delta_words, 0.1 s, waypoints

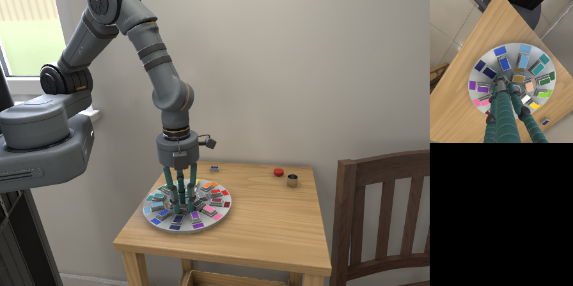R -103 467 657, -1 100 0, -95 -1 32, 27. Base. Camera 500, -2 41 91, 100 4 0

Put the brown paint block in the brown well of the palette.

R right 0 tipaway 0 open 2 B500500500
